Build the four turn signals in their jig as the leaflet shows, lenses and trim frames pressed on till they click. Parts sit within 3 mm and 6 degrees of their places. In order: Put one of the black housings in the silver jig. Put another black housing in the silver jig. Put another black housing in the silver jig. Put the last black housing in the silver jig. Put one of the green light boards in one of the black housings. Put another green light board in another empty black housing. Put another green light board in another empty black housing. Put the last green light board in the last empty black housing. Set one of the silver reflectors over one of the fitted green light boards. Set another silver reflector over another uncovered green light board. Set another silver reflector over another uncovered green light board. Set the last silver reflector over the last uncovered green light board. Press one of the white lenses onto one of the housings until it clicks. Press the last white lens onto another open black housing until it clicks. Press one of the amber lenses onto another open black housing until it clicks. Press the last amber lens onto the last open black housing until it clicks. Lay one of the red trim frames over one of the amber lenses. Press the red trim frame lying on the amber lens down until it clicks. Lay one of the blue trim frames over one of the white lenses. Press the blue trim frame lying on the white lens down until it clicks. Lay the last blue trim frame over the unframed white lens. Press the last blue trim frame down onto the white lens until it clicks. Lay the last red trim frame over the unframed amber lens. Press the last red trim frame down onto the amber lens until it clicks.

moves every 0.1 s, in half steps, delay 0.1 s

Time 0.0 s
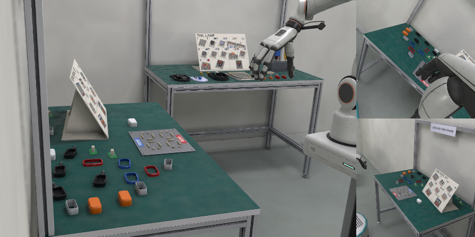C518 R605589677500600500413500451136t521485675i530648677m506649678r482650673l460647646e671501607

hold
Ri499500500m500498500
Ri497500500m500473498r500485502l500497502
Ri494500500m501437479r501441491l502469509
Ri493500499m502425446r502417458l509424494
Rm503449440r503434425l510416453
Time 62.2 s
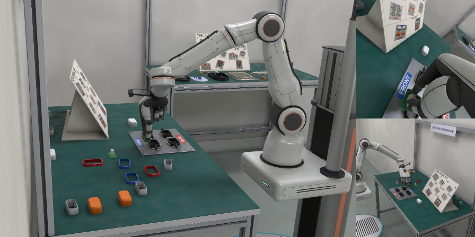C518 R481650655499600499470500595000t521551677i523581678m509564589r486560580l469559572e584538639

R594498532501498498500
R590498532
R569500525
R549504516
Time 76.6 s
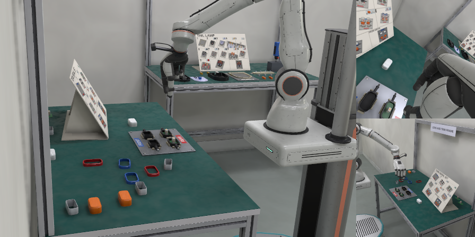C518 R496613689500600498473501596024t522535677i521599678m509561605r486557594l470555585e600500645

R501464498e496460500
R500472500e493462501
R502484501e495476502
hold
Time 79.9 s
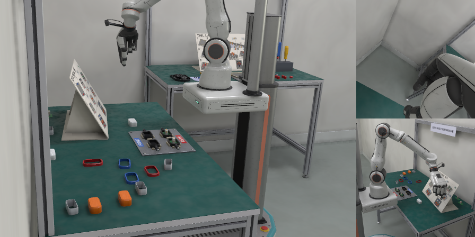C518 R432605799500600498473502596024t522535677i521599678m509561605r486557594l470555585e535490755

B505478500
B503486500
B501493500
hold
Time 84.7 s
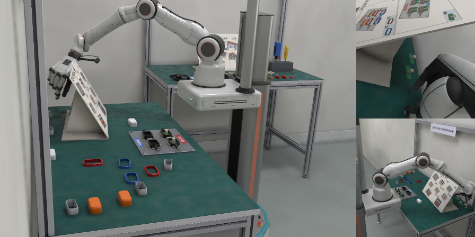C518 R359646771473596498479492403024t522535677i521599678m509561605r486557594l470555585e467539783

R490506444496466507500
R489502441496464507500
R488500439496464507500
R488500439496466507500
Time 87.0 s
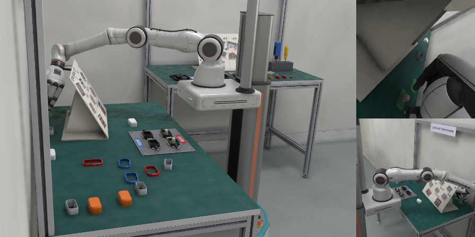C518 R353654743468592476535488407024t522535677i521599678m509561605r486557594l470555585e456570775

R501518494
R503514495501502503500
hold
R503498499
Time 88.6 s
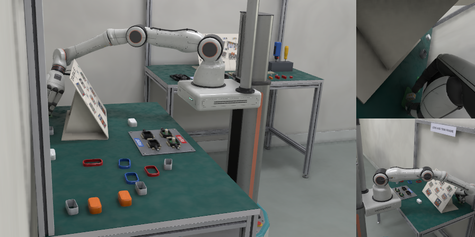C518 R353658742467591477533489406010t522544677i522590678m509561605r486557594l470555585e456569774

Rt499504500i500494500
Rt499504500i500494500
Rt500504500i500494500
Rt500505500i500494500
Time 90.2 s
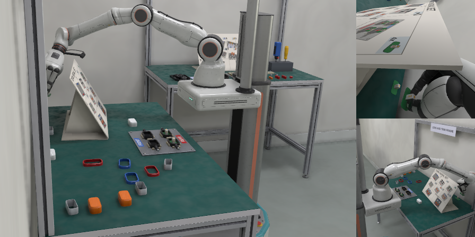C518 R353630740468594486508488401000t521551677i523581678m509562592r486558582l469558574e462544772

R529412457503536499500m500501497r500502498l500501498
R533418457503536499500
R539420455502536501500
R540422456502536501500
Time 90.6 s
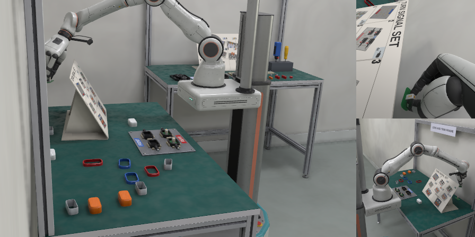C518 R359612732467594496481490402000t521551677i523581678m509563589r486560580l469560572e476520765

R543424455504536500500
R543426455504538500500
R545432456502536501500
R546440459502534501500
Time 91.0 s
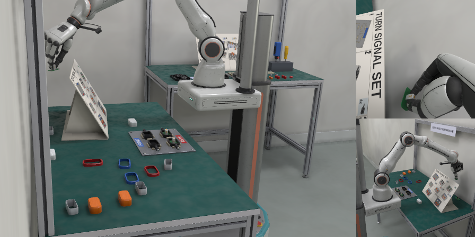C518 R368596722467594508454491412000t521551677i523581678m509563589r486560580l469560572e495504759

R542452466503528499500
R535466474503522499500
R531478481501520498500
R531480481500518500500
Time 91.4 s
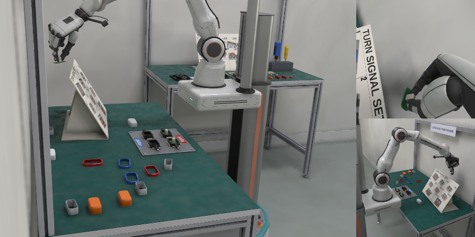C518 R376587716470594515437492423000t521551677i523581678m509563589r486560580l469560572e508497755

R536482481502518501500
R539486483502518501500
R542490482500518500500
R542490482501520498500
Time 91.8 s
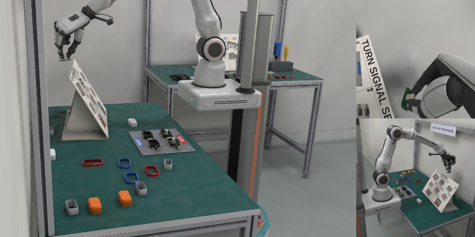C518 R384584712471594519427492432000t521551677i523581678m509563589r486560580l469560572e516494754

R542494482501520498500
R539498483502518501500
R541502484502518501500
R542502482500520500500
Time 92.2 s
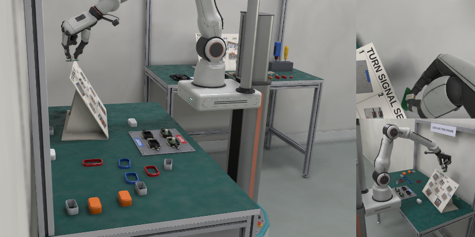C518 R393583708474594523418492443000t521551677i523581678m509563589r486560580l469560572e523492754

R548508479501524498500
R555516476503528499500
R558524470502530501500
R562530466502534501500
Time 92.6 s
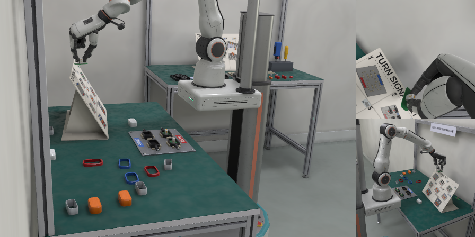C518 R404586703479594528409492459000t521551677i523581678m509563589r486560580l469560572e528491753

R564536463502538501500
R563542462502538501500
R563548462503538499500
R563550464504538497500
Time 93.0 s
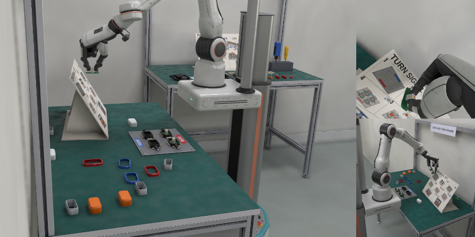C518 R418595695486593533402490486000t521551677i523581678m509563589r486560580l469560572e528491748

R563552464504538497500t503513496m500501500r499501499
R562552463503538499500
R563552462501538498500
R562552463502538497500
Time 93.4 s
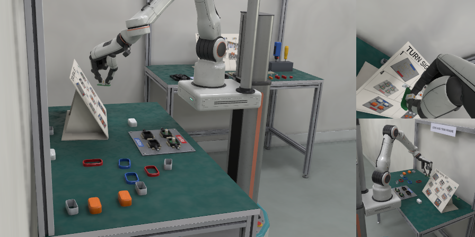C518 R431606687495593536402490514000t522551677i523581678m509564589r485561579l469560572e523495736

R562552466502538497500
R562552466502538497500
R563550464502538497500
R563552464502538497500
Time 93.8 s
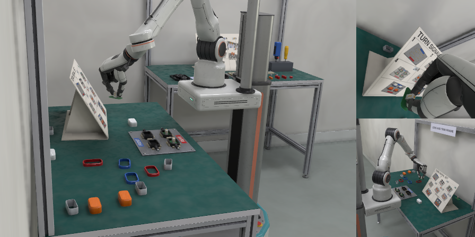C518 R445617679506593537409490541000t522551677i523581678m509564589r485561579l469560572e519502723

R562552466501538498500
R562552466501538498500
R562550466500538496500
R562550466500538496500
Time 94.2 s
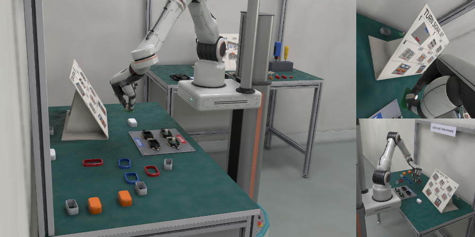C518 R459628671515592535424488564000t522551677i523581678m509564589r485561579l469560572e516511709

R562552466500538496500
R562552466500538496500
R564552467500540496500
R561550468499538497500
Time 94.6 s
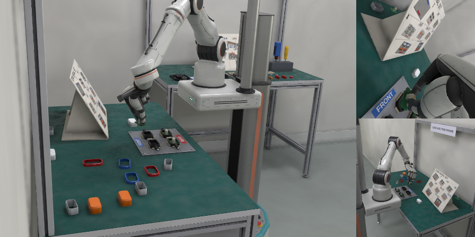C518 R473639663525592530445488583000t522551677i523581678m509564589r485561579l469560572e514523698

R558548470497534496500
R545546477497526496500
R527536488497518496500
R514520496
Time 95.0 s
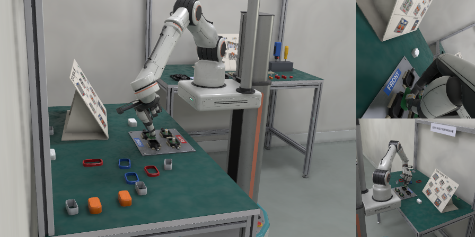C518 R484649657531592524465488593000t522551677i523581678m509564589r485561579l469560572e513533691

hold
R502498501t501513496r500501500
hold
R502502501499502497500
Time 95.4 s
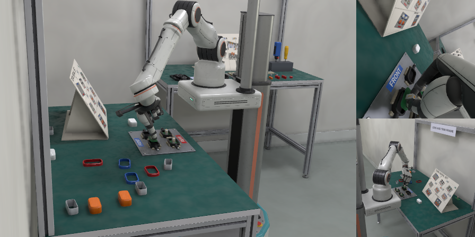C518 R485650656533592523467489594000t522551677i523581678m509564589r485561579l469560572e513535690

R504508500496504495500
R505514498494506494500
R504516500
R503516504
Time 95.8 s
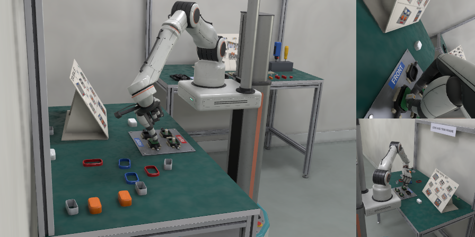C518 R485653656537591519469492595000t522551677i523581678m509564589r486561579l469560572e511535690

R501514503
R501512503
R501510503
hold
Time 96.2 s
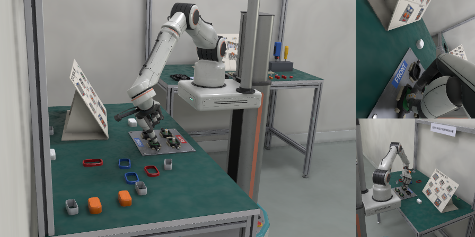C518 R485656656537591519469493595000t521552676i523582678m509564589r486561579l469560572e511537690

hold
hold
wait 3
R500498504
hold
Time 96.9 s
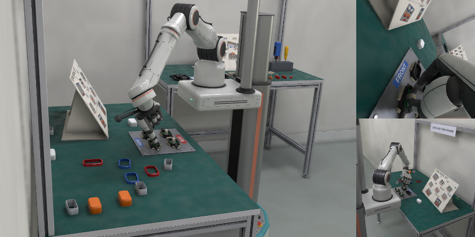C518 R485656656537591519469492595000t521552676i523582678m509564589r486561579l469560572e511537690

hold
hold
Rt501507498i501491497
R502500501t500501500i500499500
Rt500499500i500501500
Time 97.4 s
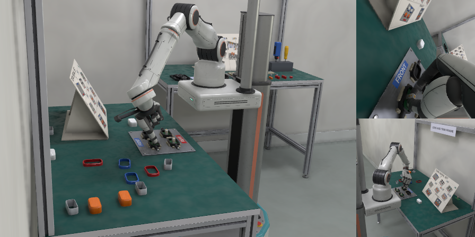C518 R485656656537591519469493595000t521551676i522582678m509564589r486561579l469560572e511537690

Rt500499500i500502500
Rt500499500i500502500
R501496503t500498500i499503500
R501494503t500493500i499507500m500498504r500498503l501498503
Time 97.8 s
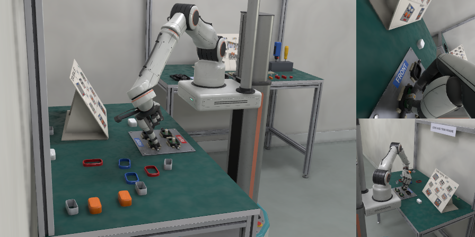C518 R485656656537591519469492595004t521549677i522584679m509564589r486561579l469560572e511537690

R499488502t501487500i499512500m500499505r500499505l500498505
R495472502500496500500t500488500i499511500m499498510r500496506l501497508
R487454499500492500500t500491500m499500507r500498508l501498506
R464448498500482500500t500496500m500501506r500500505l500500504
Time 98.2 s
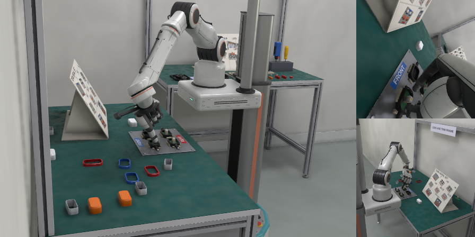C518 R484652656536591520467493594021t521537677i521597679m509562598r486558586l469556579e511536690

R441450495499470497500m500500503r500501505l501500502
R427454491499464497500m500500503r500500503l501500502
R424456492501464498500m500500503r500500503l501500502
R428458494502464501500t500501500m500500503r500499502l500500502
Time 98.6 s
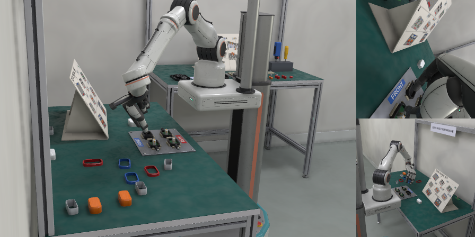C518 R471642654533591527448494585025t521534676i521599679m509562602r486558592l470556583e510533693

R426456493500462500500m500500503
R428458494500462500500l501499501
R426458493500462500500
R428458494500464500500
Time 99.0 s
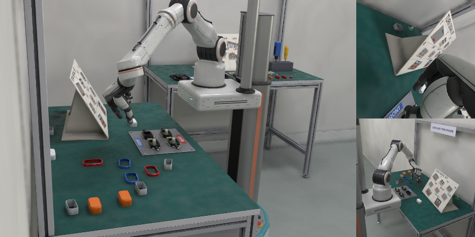C518 R454633653525590536426494567024t521535676i521599679m509562605r486557594l470555584e509531694

R428458494499464502500
R426460493499462502500
R428460494499462502500
R427458496499462502500
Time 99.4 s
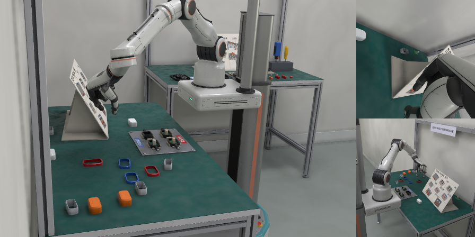C518 R437624651515590542410495544024t521535676i521599679m509562605r486557594l470555584e507528697

R429458497499464502500
R429458495497464501500
R428460494497462501500
R426460498497462501500
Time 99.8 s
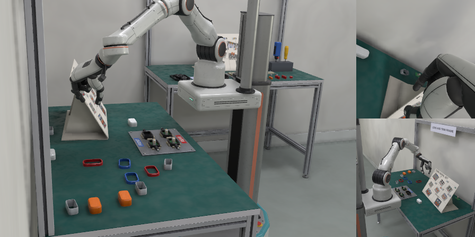C518 R421615650504589545402495518024t521535676i521598679m509562605r486557594l470555584e505524702

R428460499497462501500
R428458499497464501500
R429456499496464500500
R429458499496464500500
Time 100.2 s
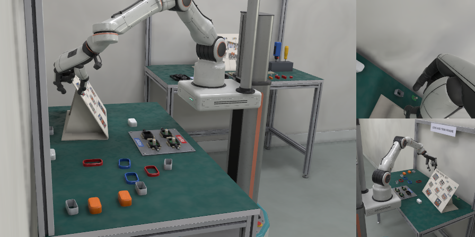C518 R404606649493589544401496490024t521535676i521598679m509562605r486557594l470555584e503521707

R428456501496462500500
R433458506496462500500
R440460517494464499500
R452468533494464499500
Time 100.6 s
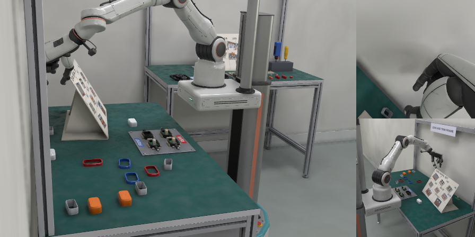C518 R388598649482590540407498463024t521535676i521598679m509562605r486557594l470555584e499518713

R461476549495462497500
R471490564496462495500
R478498572496464495500
R482506577496468495500
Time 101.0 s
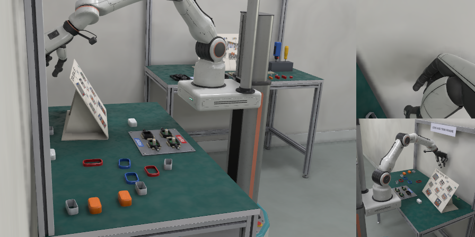C518 R380594660474591533421500439024t521535676i521598679m509562605r486557594l470555584e498511724

R483512580497468494500
R486516570497474494500
R487516557497480496500
R489514549497482496500
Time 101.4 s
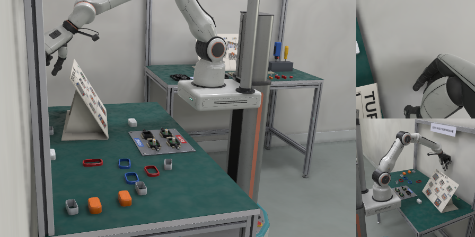C518 R376597674471592526436502423024t521535676i521598679m509562605r486557594l470555584e498506735

R488512546499482497500
R488514546499482497500
R488516546499482497500
R487516548498482499500
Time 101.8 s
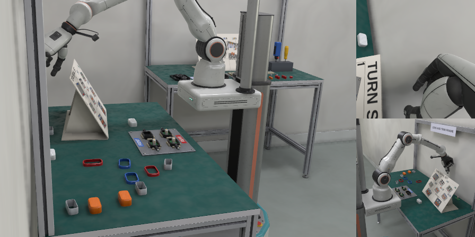C518 R372600684469593522448502415024t521535676i521598679m509562605r486557594l470555584e496506740

R487514548498482499500
R487516548498482499500
R485516547497482501500
R484518549499482502500
